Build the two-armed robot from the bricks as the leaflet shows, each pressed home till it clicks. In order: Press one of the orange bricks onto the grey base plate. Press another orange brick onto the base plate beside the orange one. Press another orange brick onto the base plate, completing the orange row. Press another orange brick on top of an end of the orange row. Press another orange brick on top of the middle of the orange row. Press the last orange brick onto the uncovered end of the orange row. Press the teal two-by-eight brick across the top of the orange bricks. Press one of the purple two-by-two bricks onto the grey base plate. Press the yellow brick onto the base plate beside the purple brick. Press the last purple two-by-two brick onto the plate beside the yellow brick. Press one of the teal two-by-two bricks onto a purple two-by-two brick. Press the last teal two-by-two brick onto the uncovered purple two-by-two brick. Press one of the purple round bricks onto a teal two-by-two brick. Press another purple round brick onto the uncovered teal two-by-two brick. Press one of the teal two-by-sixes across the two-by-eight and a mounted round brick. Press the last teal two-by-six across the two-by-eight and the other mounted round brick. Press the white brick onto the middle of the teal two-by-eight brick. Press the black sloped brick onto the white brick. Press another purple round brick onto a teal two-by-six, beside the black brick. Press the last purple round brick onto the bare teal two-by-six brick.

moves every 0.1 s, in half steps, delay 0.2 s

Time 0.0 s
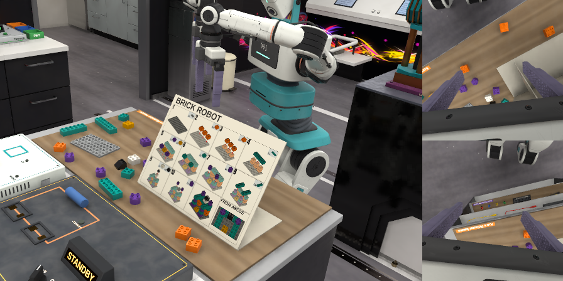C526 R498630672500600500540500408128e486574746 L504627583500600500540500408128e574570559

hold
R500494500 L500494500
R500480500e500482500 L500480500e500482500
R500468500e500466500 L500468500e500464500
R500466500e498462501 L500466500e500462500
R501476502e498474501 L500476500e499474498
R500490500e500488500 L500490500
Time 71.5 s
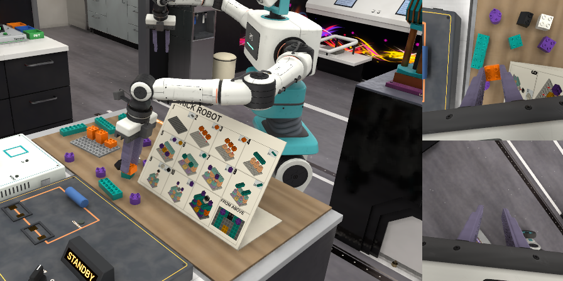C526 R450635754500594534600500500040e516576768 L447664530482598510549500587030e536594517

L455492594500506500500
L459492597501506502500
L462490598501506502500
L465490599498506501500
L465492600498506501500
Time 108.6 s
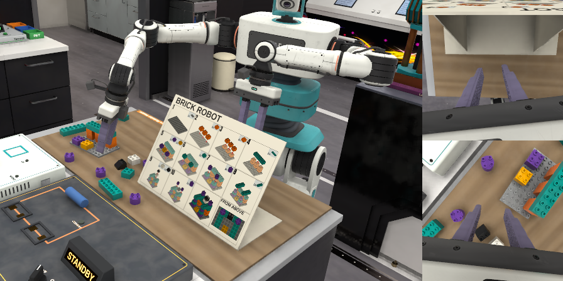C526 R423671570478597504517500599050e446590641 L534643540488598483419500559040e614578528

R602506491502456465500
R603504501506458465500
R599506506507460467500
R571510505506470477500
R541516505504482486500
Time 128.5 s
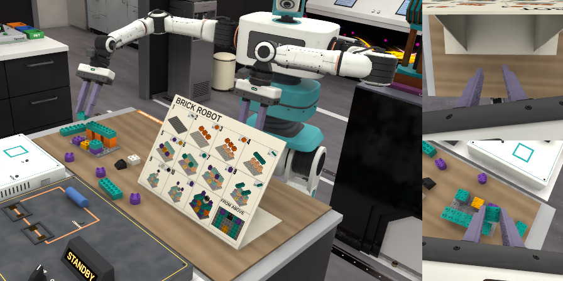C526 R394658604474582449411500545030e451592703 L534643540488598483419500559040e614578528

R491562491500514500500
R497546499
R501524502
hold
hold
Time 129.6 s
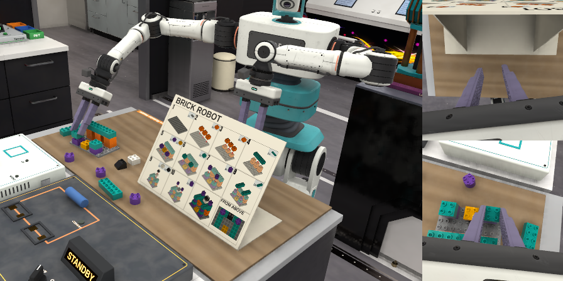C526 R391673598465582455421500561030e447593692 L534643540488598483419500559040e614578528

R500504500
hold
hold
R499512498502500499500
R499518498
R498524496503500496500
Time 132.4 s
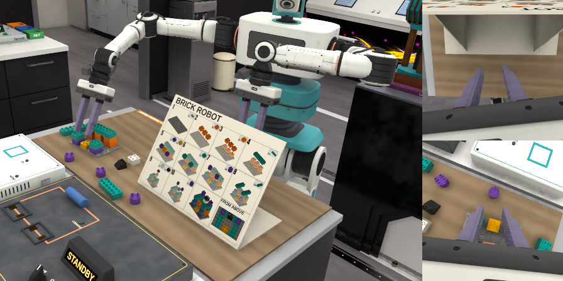C526 R401666582477589460413500549040e443590677 L534643540488598483419500559040e614578528

R556516415519476492500e513498384
R554516414518478495500
R548516420516478496500
R538520441514484497500
R524520464508490498500
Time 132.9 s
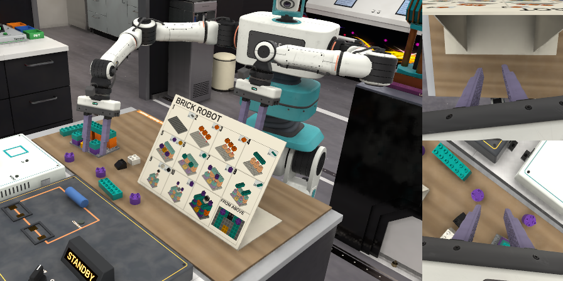C526 R416671558492596473404500528050e445591646 L534643540488598483419500559040e614578528

R510514485
hold
hold
hold
R497512499
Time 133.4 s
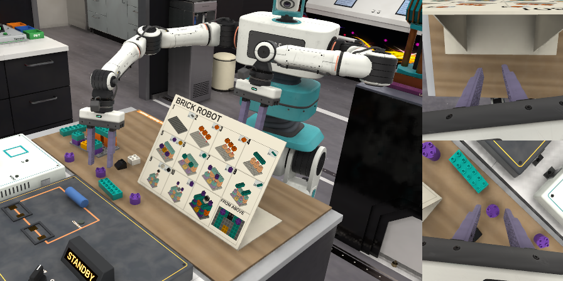C526 R423675549497598480402501519050e450594631 L534643540488598483419500559040e614578528

R497526499
R498532501
R500528500501500502465
R500518500
hold
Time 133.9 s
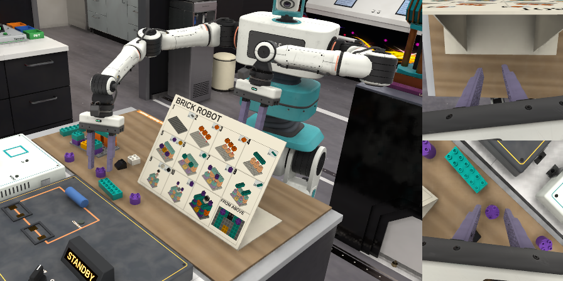C526 R422680549497598479402501519050e451596631 L534643540488598483419500559040e614578528

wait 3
R500500500
hold
hold
R500480500
R497460504500502500500
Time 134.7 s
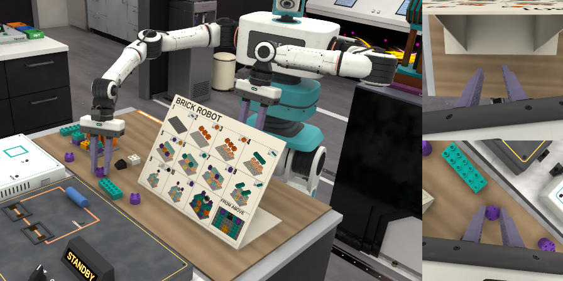C526 R422682549496598480402500519031e451597630 L534643540488598483419500559040e614578528

R486442521500512500500
R474436541499524498500
R460452565499536498500
R451476581502544499500
R446486586502548499500
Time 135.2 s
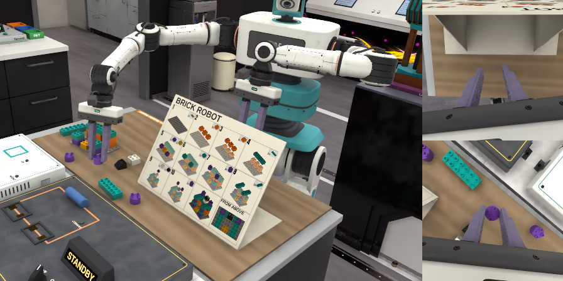C526 R419670553494598480404500529031e448591637 L534643540487598483419500559040e614578528

R446486586502548499500
R449486587500548500500e489484560
R447488588500548500500
R447488588500548500500
R450488584502548499500
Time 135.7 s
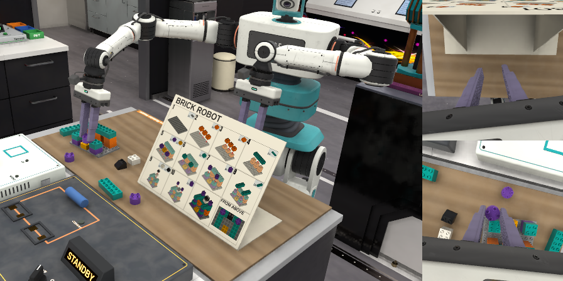C526 R405665577486598484426500568031e443586655 L534643540488598483419500559040e614578528

R455496572502542499500
R464508556501532502500
R481524533501518502500
R493530513
R497520504500502500500
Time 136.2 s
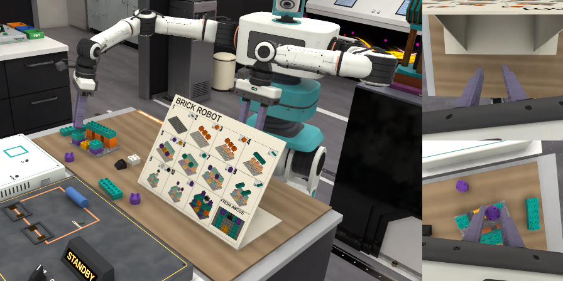C526 R392664598481598491459500591031e442586667 L534643540487598483419500559040e614578528

hold
hold
hold
R499504498
R499510498
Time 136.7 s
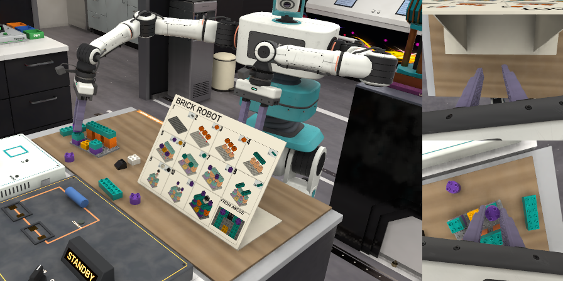C526 R391668599481598492462500593031e442588668 L534643540488598483419500559040e614578528

R500512500502500499500
R500510500
hold
R500502500
hold
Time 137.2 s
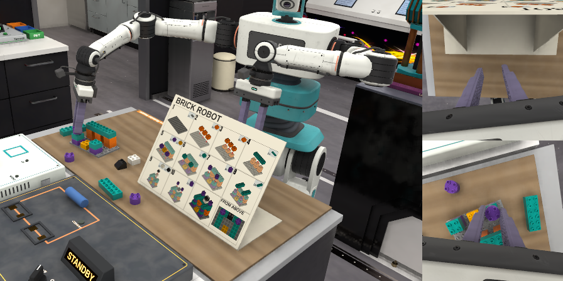C526 R391670599481598493462500593031e442588667 L534643540488598483419500559040e614578528

hold
R500510500
R499518498
R497524499
R497528499
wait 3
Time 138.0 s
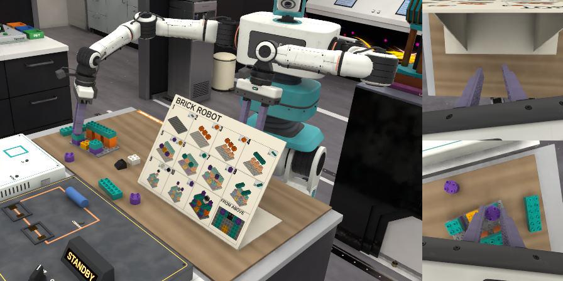C526 R391671599481598493463500593031e442589666 L535643540487598483419500559040e614578528

R498514501
R500504500500500500510
R500502500
hold
hold
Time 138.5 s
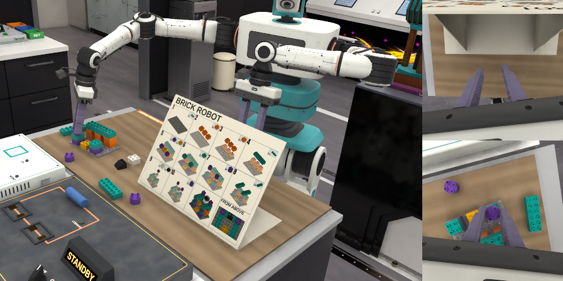C526 R391671599480598493463499593031e442589667 L534643540488598483419500559040e614578528

R500494500
R502478499
R503460494500498500500
R521454471499488503500e501476493
R539460445497476504509e500478484
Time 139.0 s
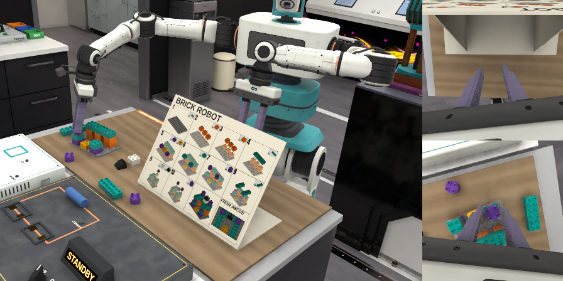C526 R391668599481598492462500593041e442588667 L534643540488598483419500559040e614578528

R551480427497468504500
R558504419497464504500
R563514414497464504500
R563514414496464505500
R561512415496464505500
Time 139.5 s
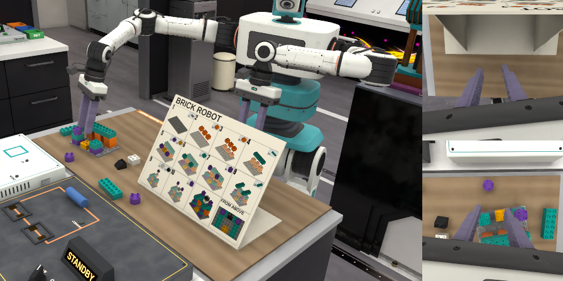C526 R404662581480597485439500579050e442585662 L534643540488598483419500559040e614578528

R561512415495464503500
R564514416495462503500
R564512416493462504500e511504449
R563512414493464504500e514506447
R563512414494464501500e518512445
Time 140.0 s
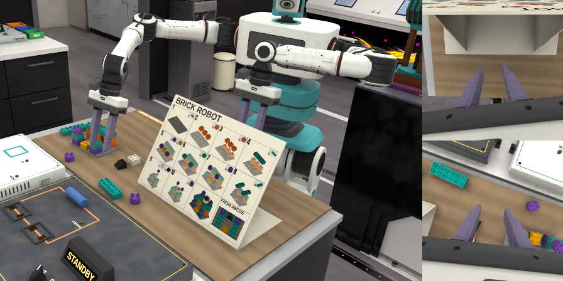C526 R421666557484595475415499553050e444587649 L534643540488598483419500559040e614578528

R564512416494464501500e521516441
R564512416494464501500e525518441
R565512415494464501500e529520439
R565512417492464502500e532522442
R563512418493464499500e540522440
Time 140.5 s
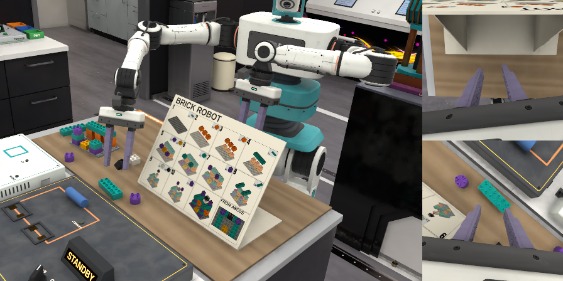C526 R439669534493594465402500520050e450590632 L534643540488598483419500559040e614578528

R558512423493466499500e545528435
R545516444494474501500
R528520467496484502500
R510512485
hold
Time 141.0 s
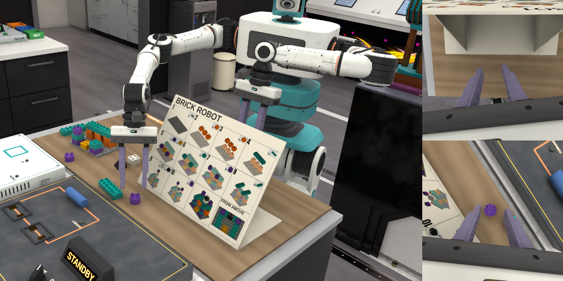C526 R454673515504592460400500491050e461597616 L534643540488598483419500559040e614578528

hold
R500498500
hold
hold
R499514498
R499526498
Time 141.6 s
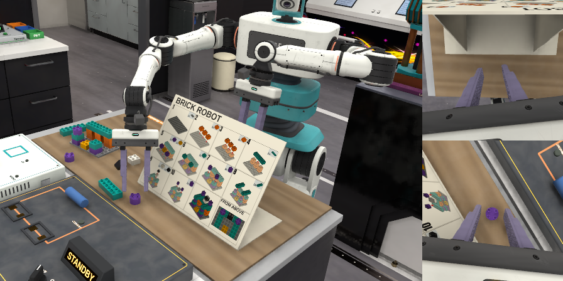C526 R455674514504591460401500489050e462598614 L534643540488598483419500559040e614578528

R500532500
R500528500500500500465
R500516500
R500506500
hold
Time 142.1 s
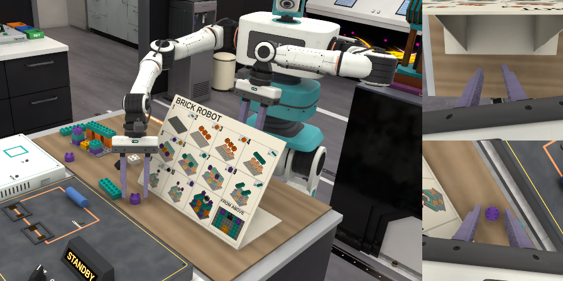C526 R455680513504591460401500489050e464601613 L534643540488598483419500559040e614578528

hold
hold
hold
hold
R500480500
R497460504
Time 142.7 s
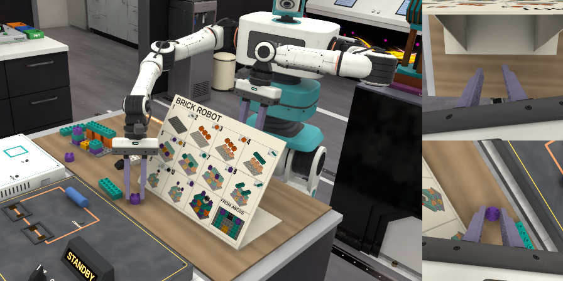C526 R455681513504591460401500490030e464602613 L534643540488598483419500559040e614578528

R485442522500506500500
R472438545500514500500
R458456566501520497500
R450480579501524497500
R444490585502526499500
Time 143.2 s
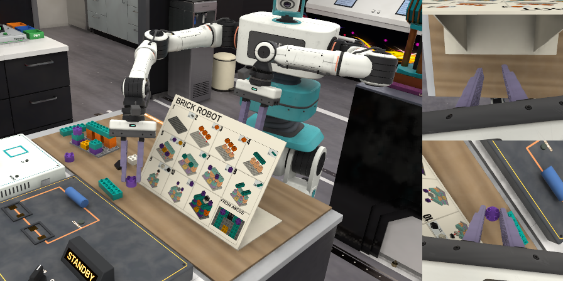C526 R451668520500591459400499497030e457594620 L534643540487598483419500559040e614578528

R444490587502528499500
R446490586500528500500
R444492587500526500500
R444492585502526499500e483484573
R444490585502526499500
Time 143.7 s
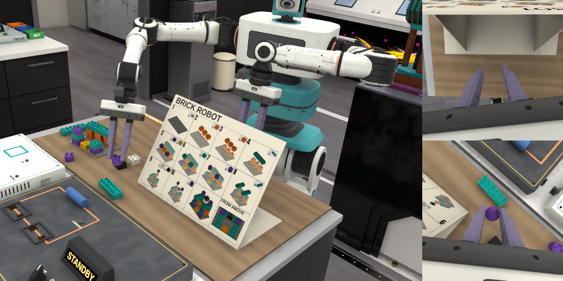C526 R435665544490591460403500523030e446589642 L534643540487598483419500559040e614578528

R446490586502526499500
R444492587502528499500
R444490587501528502500
R445492584501526502500
R454502575502522499500
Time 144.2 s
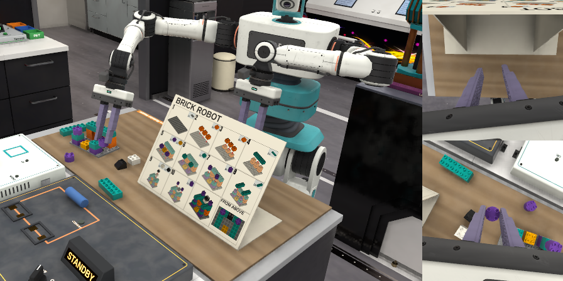C526 R419662568481591464412500547030e442587664 L534643540487598483419500559040e614578528

R463510558502518499500
R478522535500512500500
R491530514
R498522501
hold
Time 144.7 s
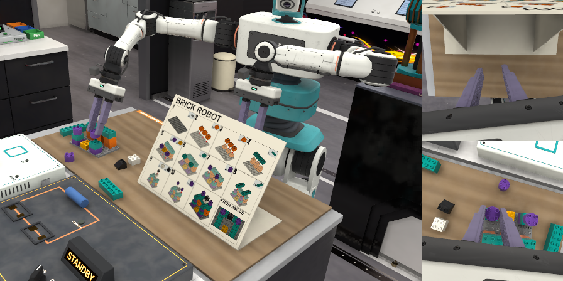C526 R410665584475591468421500561030e443588677 L534643540487598483419500559040e614578528

R500500500
hold
R500500500
R500506500501500502500
R500510500
R500512500
R500510500
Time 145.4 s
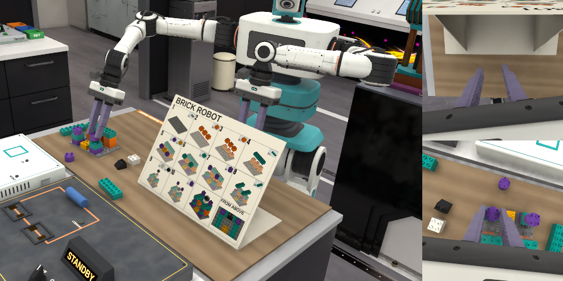C526 R409667584475591468421500561030e443589677 L534643540488598483419500559040e614578528

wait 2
R500500500
R502496499
R502500499
R500504500e501492497
R500504500e499494494
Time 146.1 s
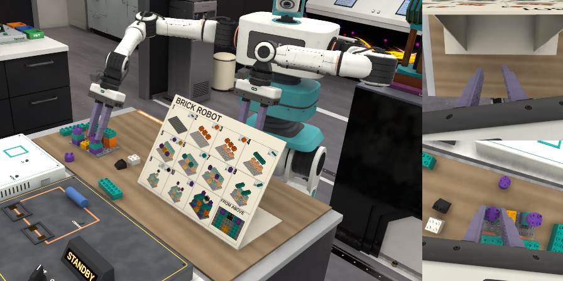C526 R410669584474591468421499561030e443590677 L534643540488598483419500559040e614578528

hold
hold
R499512498502500499500
R499520498
R498526496501500497500
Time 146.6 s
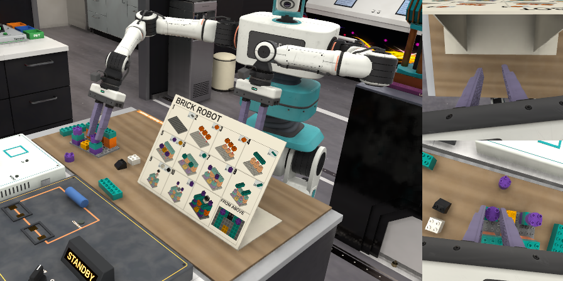C526 R410669584474591468421499561030e443589676 L534643540487598483419500559040e614578528

R496528497501500497500
hold
hold
R500516500502500499500
R500504500500500500510
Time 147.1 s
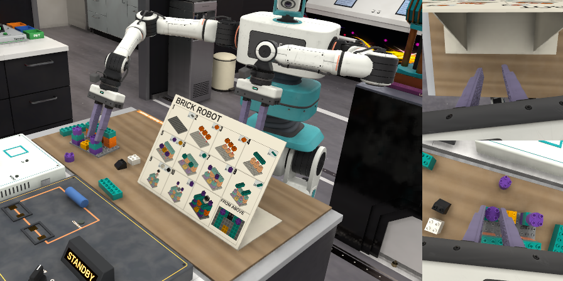C526 R409670583475591468421500561030e443589675 L535643540487598483419500559040e614578528

R500500500
hold
hold
R500498500
R500480500
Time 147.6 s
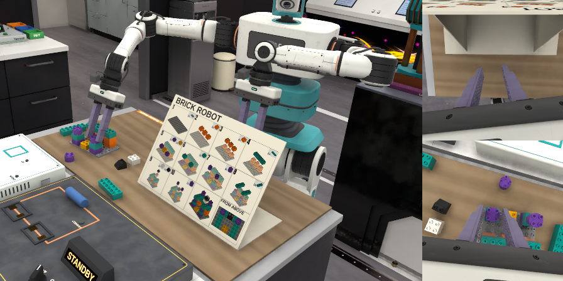C526 R409670583475591468421500561040e443589676 L534643540488598483419500559040e614578528

R496460505
R478452528504504498500
R460456553506508494510
R448476571510510493500
R442496581510510493500
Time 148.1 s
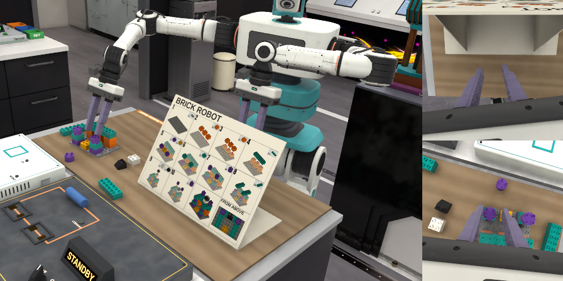C526 R408663586475592469422500562040e443588678 L534643540487598483419500559040e614578528

R438506583509510491500
R437508586509512491500
R439508585510512493500
R442514581510512493500
R450538568508510493500e499500489
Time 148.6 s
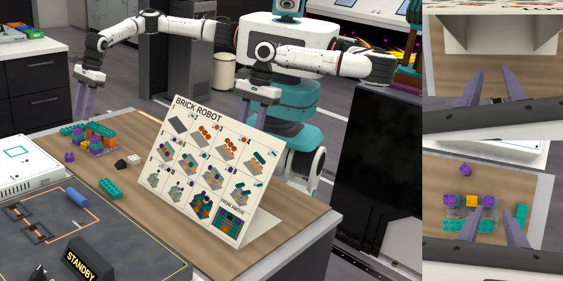C526 R391660608480596479428501570050e444589686 L534643540487598483419500559040e614578528

R461560550506506494500
R478558528504504498500
R494548510
R500526500
hold
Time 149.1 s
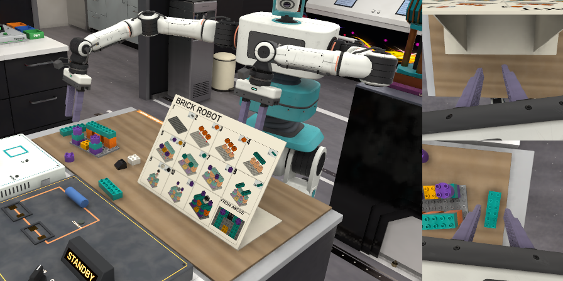C526 R380672624485598486434500575050e444590683 L534643540488598483419500559040e614578528

hold
hold
R500514500
R500526500
R500530500
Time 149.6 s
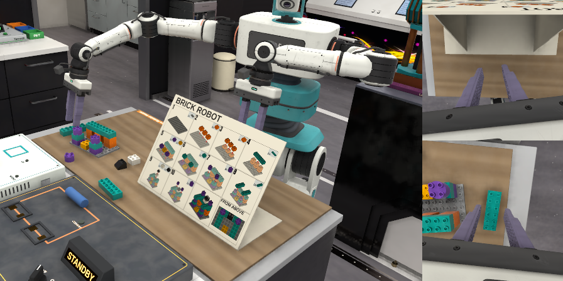C526 R380675624484598487434500575050e444591683 L534643540488598483419500559040e614578528

R500528500500500500465
R500518500
R500508500
hold
hold
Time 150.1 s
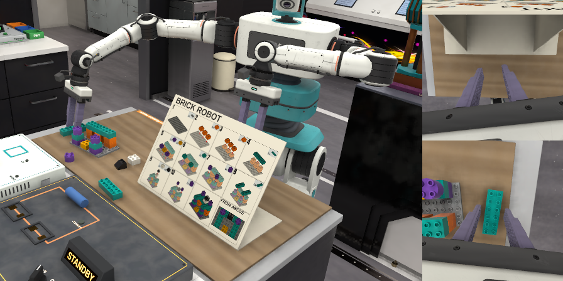C526 R380682624484598487434500575050e443593681 L534643540488598483419500559040e614578528

hold
hold
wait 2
R499478498
R503454496500498500500
R516432483500494500500
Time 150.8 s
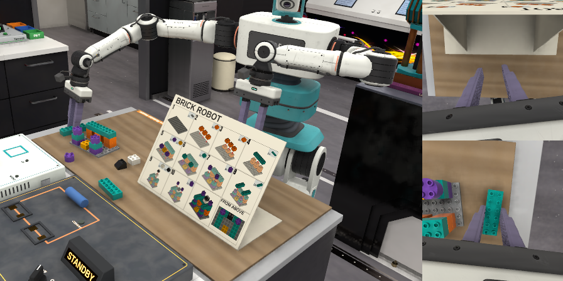C526 R380682624484598487434500575030e443593681 L534643540488598483419500559040e614578528

R531422465500490500500
R546430446500484500500
R553448435502480499500
R554464437501482497500
R546478446499484498500e498488483
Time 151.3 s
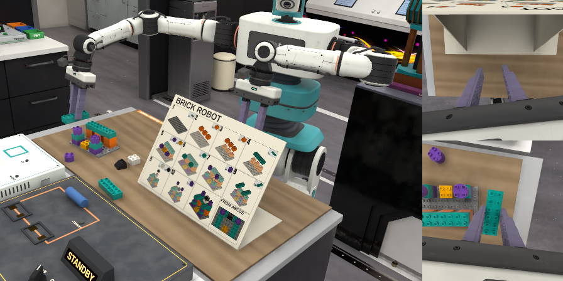C526 R386665617485598485428500570030e444589684 L534643540488598483419500559040e614578528

R528504467500490500500e499494489
R513526486500496500500e499502494
R503524496e501500497
hold
hold
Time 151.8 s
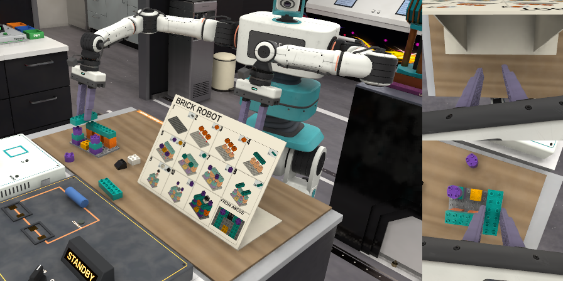C526 R396662605487598484421499561030e443587680 L534643540487598483419500559040e614578528

hold
R501506502
R501510502
R500510500
R500508500
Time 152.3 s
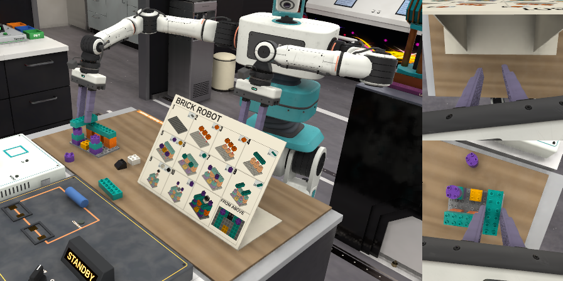C526 R396663605487598484421500561030e443587680 L534643540488598483419500559040e614578528

R500506500
hold
hold
R500510500
R499520498
R499526498502500499500
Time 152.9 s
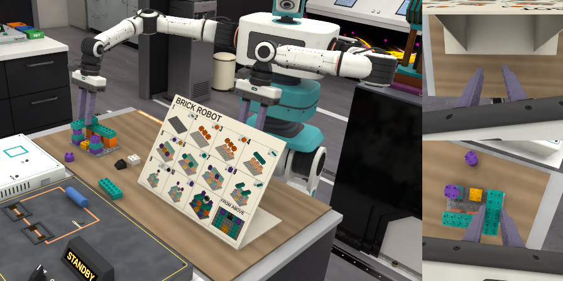C526 R396665605487598484421500561030e443588680 L534643540487598483419500559040e614578528

R499532498
R499532498
hold
hold
R500514500
R500504500500500500510
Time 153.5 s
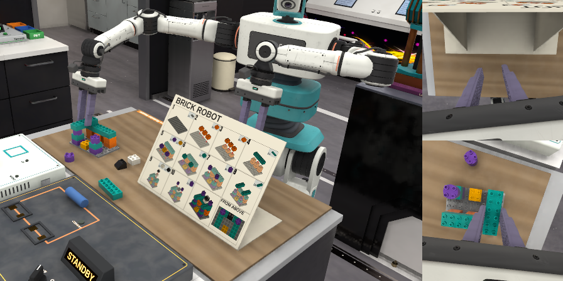C526 R396666605487598484421499561030e443588679 L535643540487598483419500559040e614578528

R500502500
hold
hold
R499496498
R500478500
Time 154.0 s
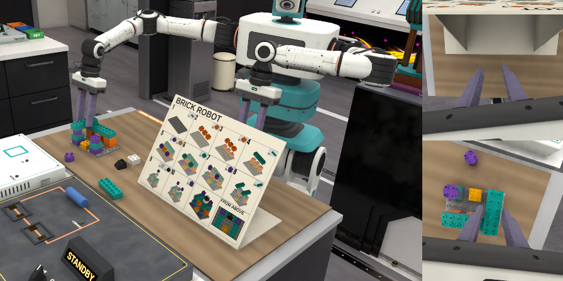C526 R396666605487598484421499561040e443588679 L534643540488598483419500559040e614578528

R503458494
R515454469498502501500
R529462439496506502540
R539484420496508505540
R541504412496508505540
